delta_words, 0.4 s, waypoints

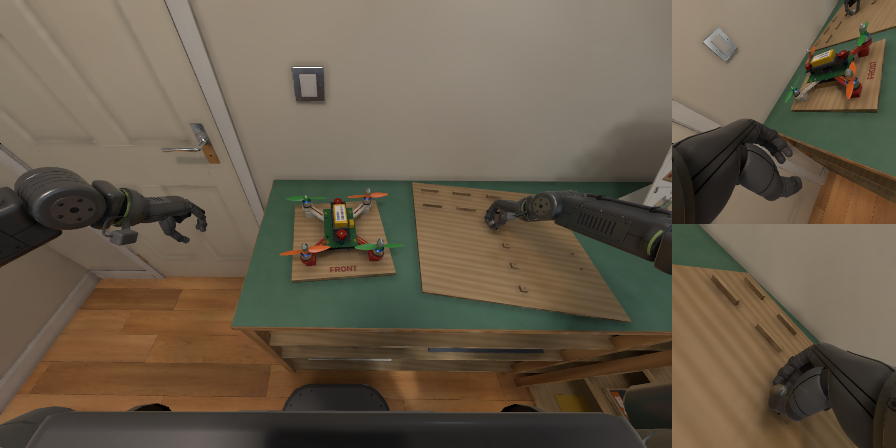R 491 539 456, 0 100 0, 2 0 100, 9, tips 13 27 104, 20 50 105, 5 48 105, -8 33 51, -18 34 46. L -315 389 302, 0 100 0, -50 0 -87, 25, tips 13 -21 105, 20 -58 105, 6 -58 105, -8 -34 55, -18 -33 50. Base. Head 0 50. Camera 561, 0 77 64, 100 0 0

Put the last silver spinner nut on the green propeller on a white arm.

R up 25 tipaway 0 close 9t501510496i499493498m500495498r500500498l500501498 L left 1 near 1 tipaway 0t500500500r500500499l500500498 B500500500
